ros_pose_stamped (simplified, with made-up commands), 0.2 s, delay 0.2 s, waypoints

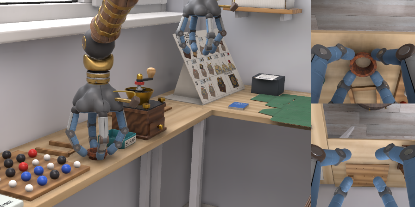R 437 -166 248, 0 0 -100, 78 62 0, 69, tips 0 -44 179, 45 0 179, 0 44 179, -45 0 179. L 571 344 24, 0 0 -100, -62 78 0, 50, tips 0 35 179, 36 0 178, 0 -35 179, -35 0 179. Camera 7 1529 461, 32 -92 -23, -94 -33 4
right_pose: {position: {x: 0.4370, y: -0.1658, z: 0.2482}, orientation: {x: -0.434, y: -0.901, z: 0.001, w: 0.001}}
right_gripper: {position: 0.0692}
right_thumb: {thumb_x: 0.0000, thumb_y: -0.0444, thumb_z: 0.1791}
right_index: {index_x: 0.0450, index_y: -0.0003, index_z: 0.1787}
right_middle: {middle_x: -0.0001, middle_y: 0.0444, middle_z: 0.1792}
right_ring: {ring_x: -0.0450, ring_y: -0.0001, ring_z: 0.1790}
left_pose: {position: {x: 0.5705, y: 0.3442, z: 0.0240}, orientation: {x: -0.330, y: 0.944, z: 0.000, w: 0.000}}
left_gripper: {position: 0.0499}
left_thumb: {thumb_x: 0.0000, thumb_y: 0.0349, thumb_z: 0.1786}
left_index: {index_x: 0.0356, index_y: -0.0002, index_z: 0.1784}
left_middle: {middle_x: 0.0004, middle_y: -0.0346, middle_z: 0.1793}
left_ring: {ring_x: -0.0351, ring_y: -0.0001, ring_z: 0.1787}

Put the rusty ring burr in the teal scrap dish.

right_pose: {position: {x: 0.4376, y: -0.1650, z: 0.2482}, orientation: {x: -0.435, y: -0.900, z: 0.001, w: 0.001}}
right_gripper: {position: 0.0691}
right_thumb: {thumb_x: 0.0000, thumb_y: -0.0441, thumb_z: 0.1791}
right_index: {index_x: 0.0452, index_y: -0.0003, index_z: 0.1786}
right_middle: {middle_x: 0.0000, middle_y: 0.0440, middle_z: 0.1792}
right_ring: {ring_x: -0.0451, ring_y: -0.0001, ring_z: 0.1790}
left_pose: {position: {x: 0.5703, y: 0.3440, z: 0.0244}, orientation: {x: -0.333, y: 0.943, z: -0.004, w: -0.002}}
left_gripper: {position: 0.0320}
left_thumb: {thumb_x: 0.0000, thumb_y: 0.0243, thumb_z: 0.1743}
left_index: {index_x: 0.0201, index_y: -0.0001, index_z: 0.1725}
left_middle: {middle_x: 0.0004, middle_y: -0.0177, middle_z: 0.1727}
left_ring: {ring_x: -0.0198, ring_y: 0.0002, ring_z: 0.1727}
